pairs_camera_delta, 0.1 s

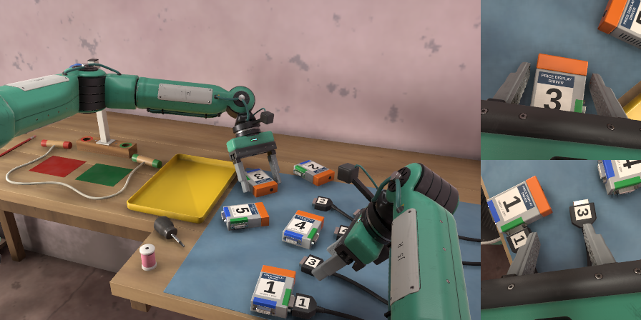R 150 172 715, -48 59 65, 53 -40 75, 57. L 52 58 1031, 26 96 -8, -90 21 -39, 77. Camera 544, 0 -89 -46

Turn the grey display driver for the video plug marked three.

R: position x=+0 y=+0 z=+0 | L: position x=+1 y=+1 z=-1 grip=-10
